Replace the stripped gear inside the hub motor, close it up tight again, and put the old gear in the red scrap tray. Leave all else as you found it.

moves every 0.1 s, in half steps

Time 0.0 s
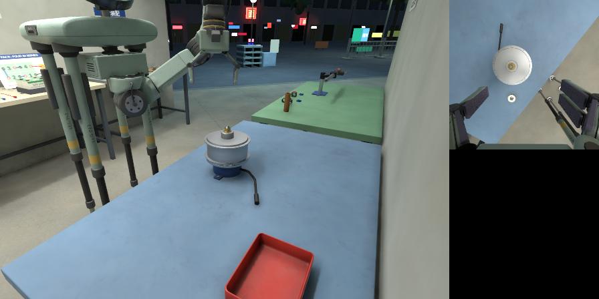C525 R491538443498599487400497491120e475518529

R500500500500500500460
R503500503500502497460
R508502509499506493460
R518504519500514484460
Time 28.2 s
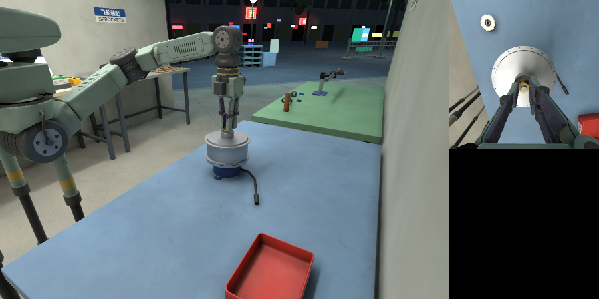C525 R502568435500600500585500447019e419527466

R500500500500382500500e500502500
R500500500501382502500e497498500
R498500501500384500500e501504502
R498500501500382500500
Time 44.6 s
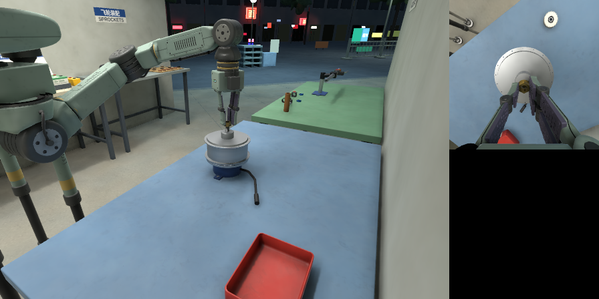C525 R502563436500600500590500544019e420525465

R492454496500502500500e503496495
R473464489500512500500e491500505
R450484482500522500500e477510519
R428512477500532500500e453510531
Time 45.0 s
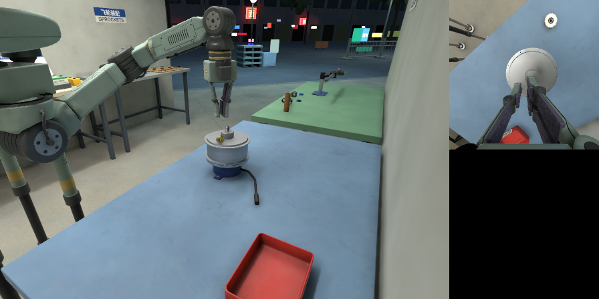C525 R495557433501600500594499535007e418526467

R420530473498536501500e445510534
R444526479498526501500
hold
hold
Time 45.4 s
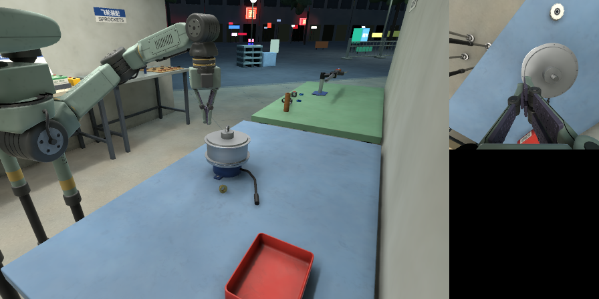C525 R486561430500600500598500521000e410527471

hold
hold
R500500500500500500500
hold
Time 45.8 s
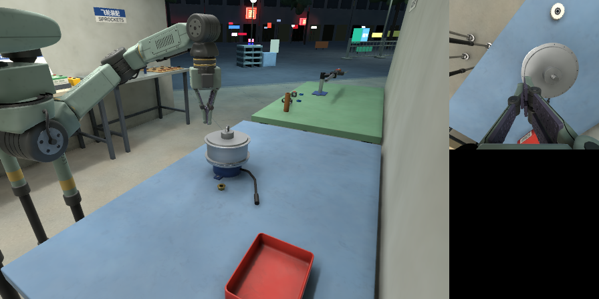C525 R486561430500600500598500521000e410527471

R500500500500500500540
R502494499500508500540
R502488496502518499540
R505488491503536500540
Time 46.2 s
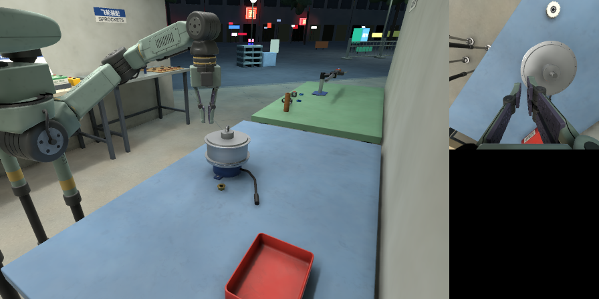C525 R486559429501600500599499513015e411527471

R506490485503554500533
R507494481503570500500
R507496481506576500500
R509498479507580502500e518492487
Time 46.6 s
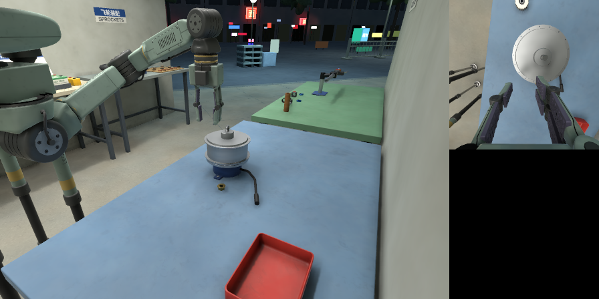C525 R488558425501600503593501463044e416529470

R509500479505582503500e517490486
R509502479505580503500
R509504479504582505500e519502489
R509506479504580505500e512490487
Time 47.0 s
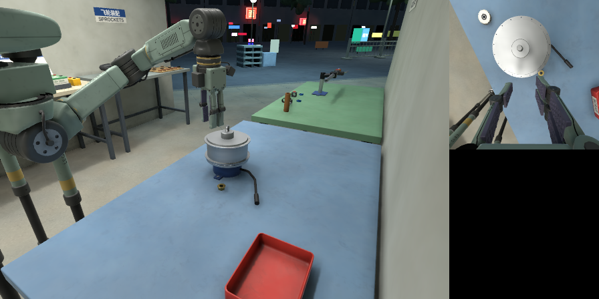C525 R490559421500600507557505418044e420528467

R509506479504580505500
R509506479504580505500
R509508479505582506500e521506490
R509510479505582506500e512490487
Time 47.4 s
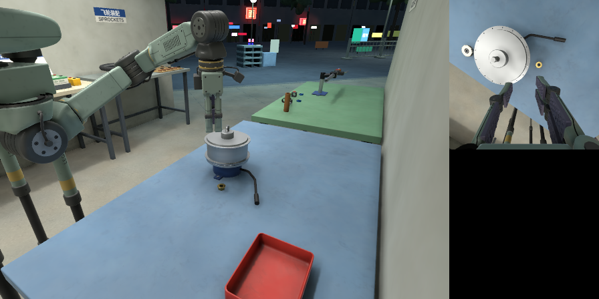C525 R491560417501600510504510401044e424529465

R509510479505580506500e515494487
R509512479505582509500
R509512479505582509500e521506488
R509514479506582510500e514494486
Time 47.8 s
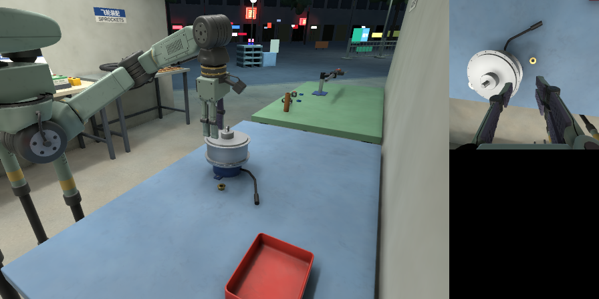C525 R493563413501599513447512416044e427529462

R509514479506580510500e515498487
R509518479505580512500
R509522479505580512500e518510490
R509526479505580512500e511496488
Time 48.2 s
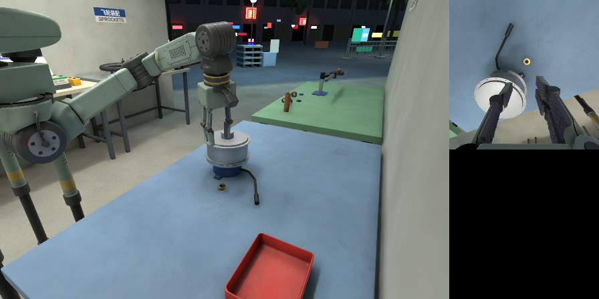C525 R495567408501599516410508458044e431530459

R507530481505578512500e512500490
R507538481505572512500
R506548485503560510500
R505566491502538506500
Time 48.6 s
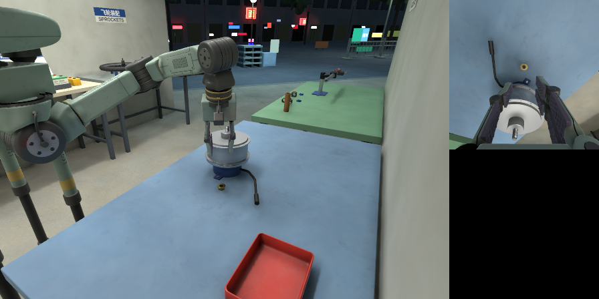C525 R497575405502598519400501504044e435532458

R502586496503518503500e501516507
R500596497e496512508
R500588500e501520507
R500570500
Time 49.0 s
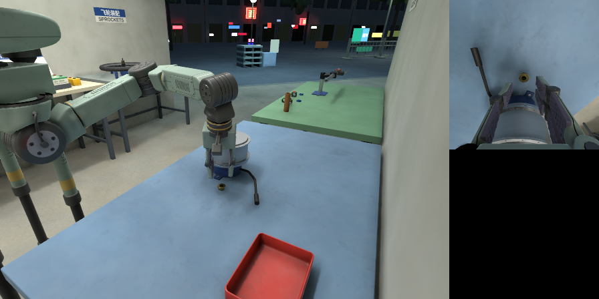C525 R497594405501598520400500508044e435537459

R500542500
R497520500
R500506500
hold
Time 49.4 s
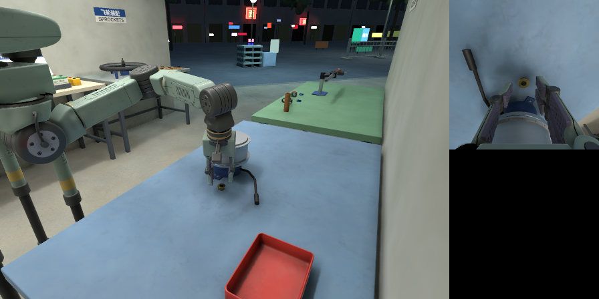C525 R497598405502598520400500508044e436539460

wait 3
R500500500
hold
hold
R500508500500500500494
R500516500
R500524500
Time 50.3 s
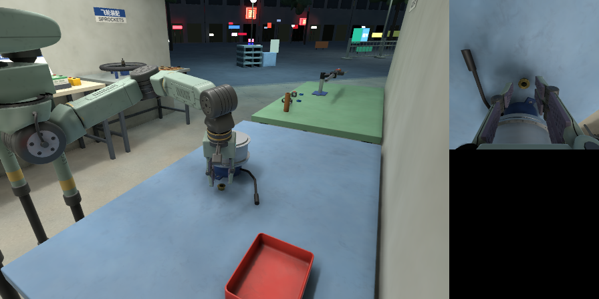C525 R497599405502598519400500508038e436540460

R498526501
R498526501
R500522500
hold
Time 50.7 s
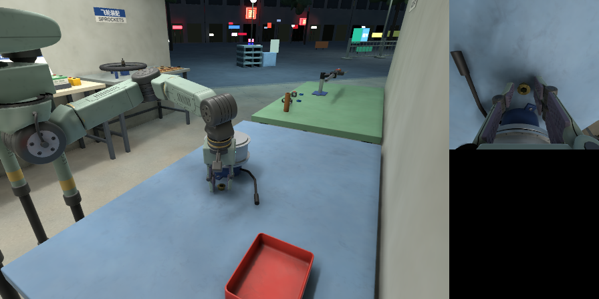C525 R497604405502598520400500508038e436542461

R500504500
hold
hold
R500500500500500500462
hold
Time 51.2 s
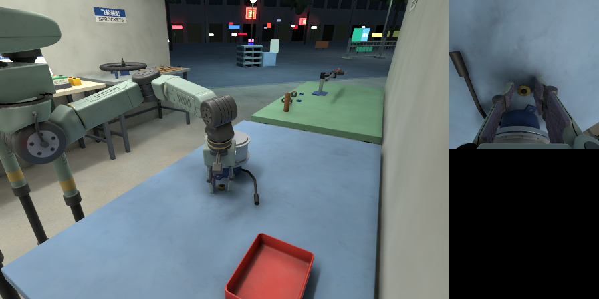C525 R497605405502598519400500508037e436542461

hold
hold
hold
hold
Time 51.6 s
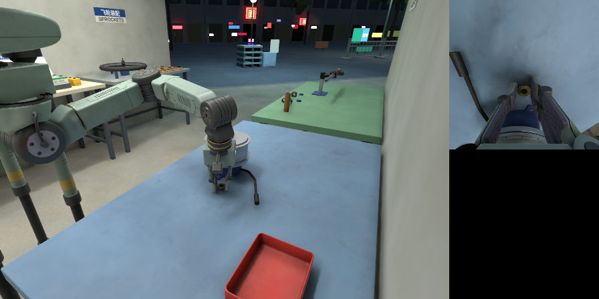C525 R497605405502598519400500508025e436542461

hold
hold
R500492500
R500480500
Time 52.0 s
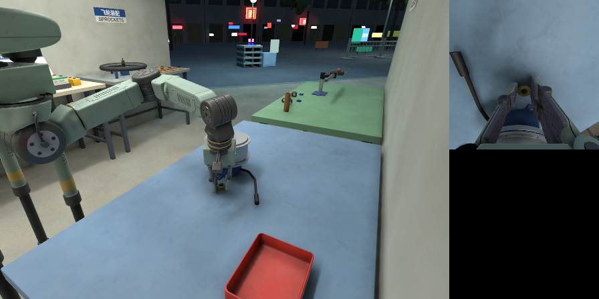C525 R497604405502598520400500508025e436542461

R500468500499498498500
R500462497500494494500
R501464492503482487500
R500472484508468478500
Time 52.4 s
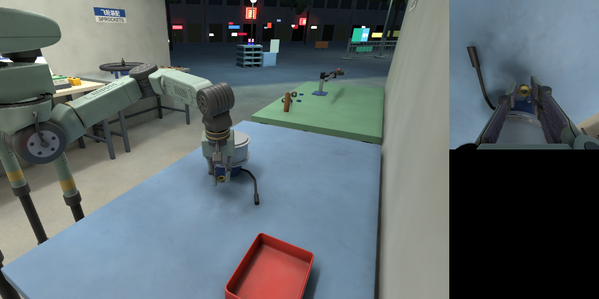C525 R497597404506598521400506500025e435538460

R500482479507454468500
R502488475506446461500
R501490473504444458500
R501492473501446455500
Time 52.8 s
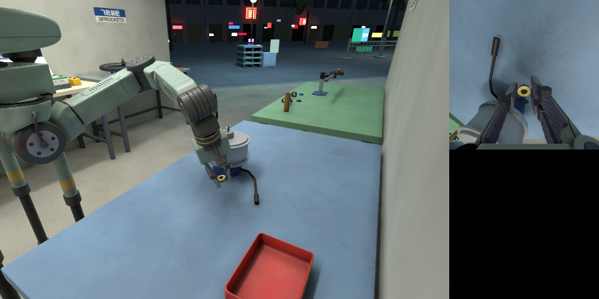C525 R497594398523592531413534465025e435532457

R501494473499444452500e512480477
R501496473496446451500e523508481
R500498472492448450500e531526481
R500498472490450448500e532520476
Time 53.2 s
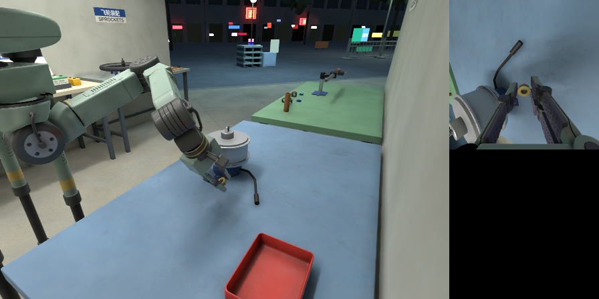C525 R497594393541582539448557436025e439532453

R501498473489450447500
R501500473486454446500
R500502472482456445500e528490456
R500502472480458441500
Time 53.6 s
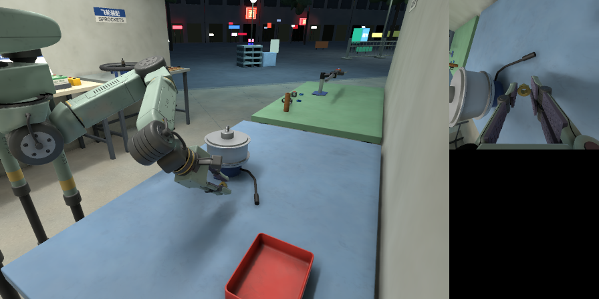C525 R497594387556567548495561421025e446532445

R500502472477460441500
R500504472475464442500
R500506472474468441500e535510442
R501508473474470441500e530490433
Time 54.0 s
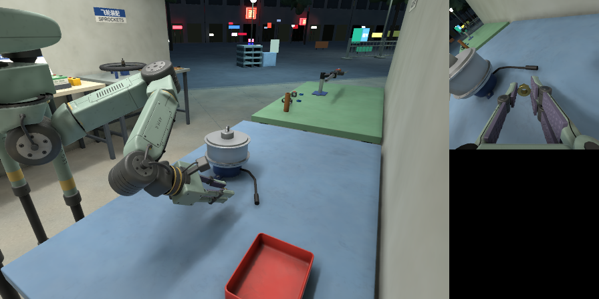C525 R497594381569549553538539416025e453534435

R499510474474474441500e529490429
R499514474471478444500e524486423
R500520479476484452500e518478422
R500522484482488466500e513482434
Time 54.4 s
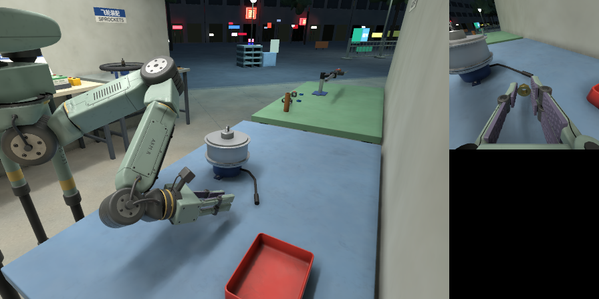C525 R498598376576531557558506419025e458531419

R499526493489494483500e508498457
R499526498495498494500e506508479
R500524500e507512489
R500520500
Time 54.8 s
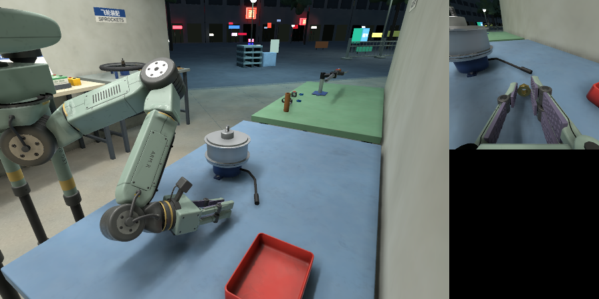C525 R498603376577529557559500420025e460531413

R499516498
hold
R500502500
hold
hold
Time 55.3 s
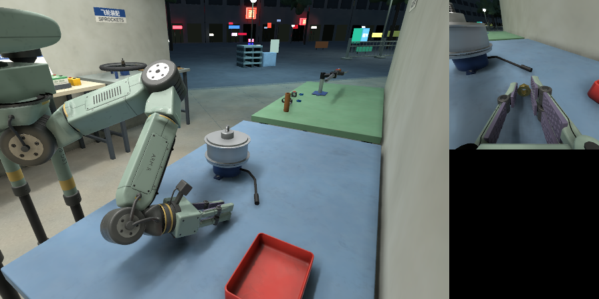C525 R497604376577529557559500419025e461533413

R500502500500500500514
hold
hold
hold
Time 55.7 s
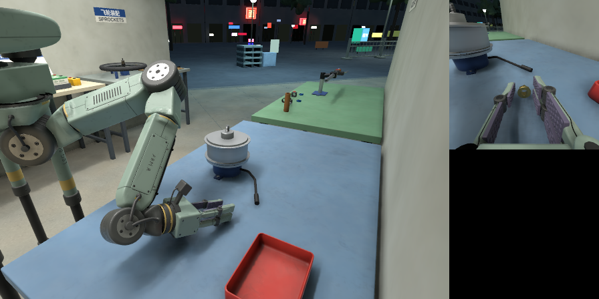C525 R497604376577529557559500420038e461533413

hold
hold
hold
hold
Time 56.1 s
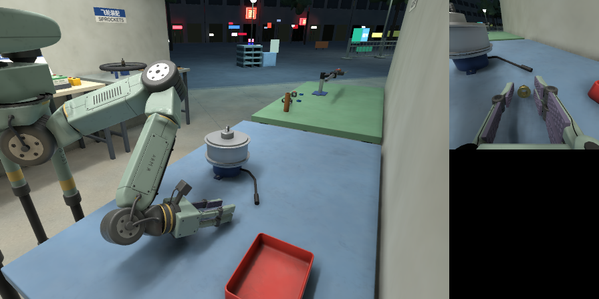C525 R497604376577529557559500420039e461533413

hold
hold
hold
R502490499498500501506
R502478499
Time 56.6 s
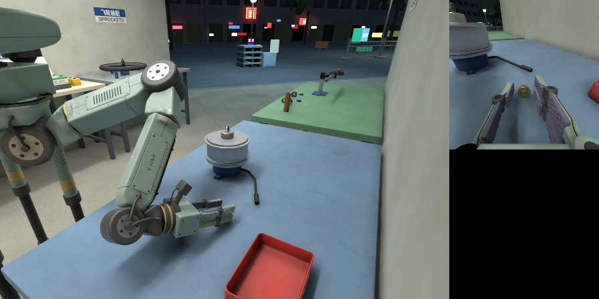C525 R497604376577529557559500420039e460532413

R501470502500500503500
R501470502497500505500
R503478503490498513500
R503488503482500523500
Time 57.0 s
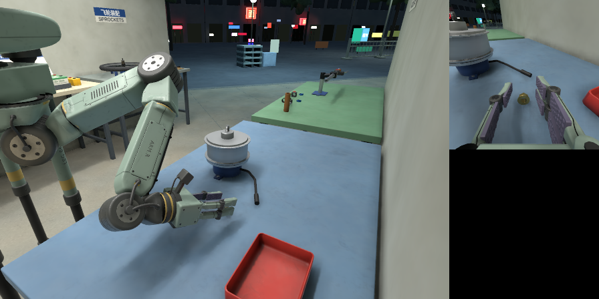C525 R498598376575534556560500420045e457528417

R504492505479500531500
R505496503474500535500
R507496502473500536500e478520579
R505498503471500537500e482540581
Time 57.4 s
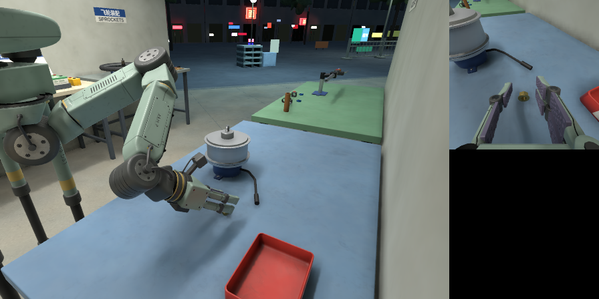C525 R499597376564560548560500420045e452527431

R505500506473500536500
R507500505473500536500
R505500503474500537500
R505500503474500537500
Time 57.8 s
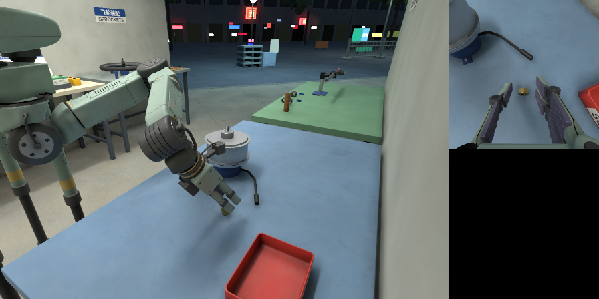C525 R500597377545583534560500420045e448533443

R505500503473500536500
R505500503471500537500
R503502503473500536500e492526522
R504502502473500536500
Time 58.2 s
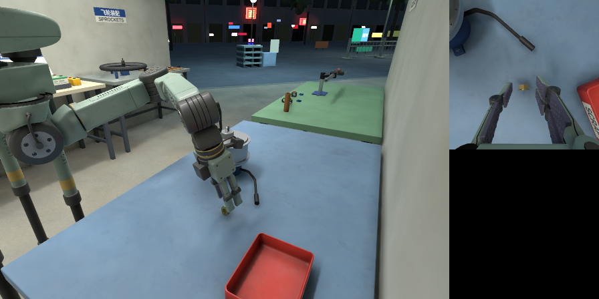C525 R501597378521597515560500420045e446540449

R504500502473500536500
R505502503474500537500
R504504505476500533500
R503504503479500528500
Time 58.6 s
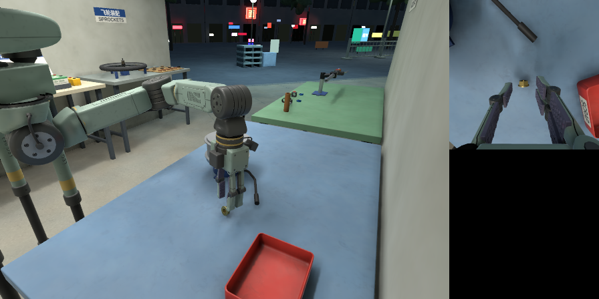C525 R502597379495600496560500420045e447547450

R501506502487500519500
R502508499493500511500
R500506500
hold
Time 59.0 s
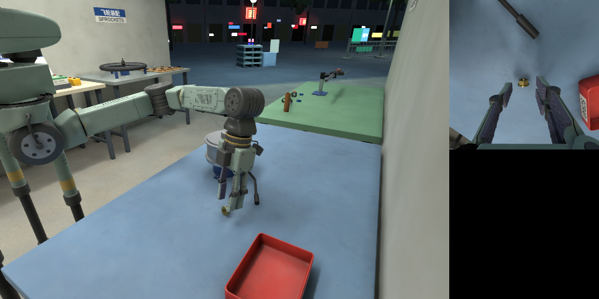C525 R502598379486598490560500420045e448551450

hold
hold
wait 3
R500500500500496500494
R497502500500490500500
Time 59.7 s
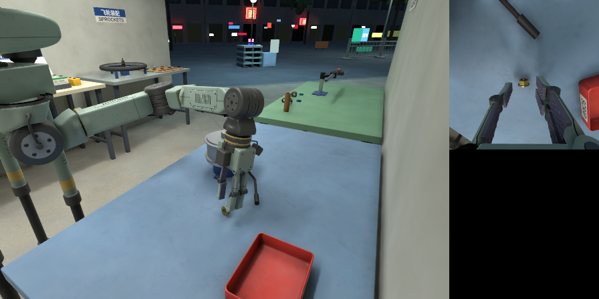C525 R502598379486599490561500420045e448551450

R497508500500486500500
R497514500500486500500
R498520501
R498526501
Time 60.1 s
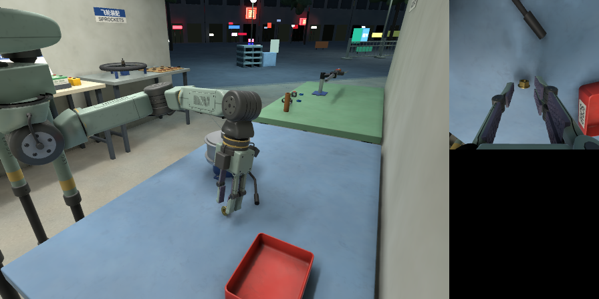C525 R501601379487599489567500426039e447551451

R500526500
R500520500
R500510500
hold
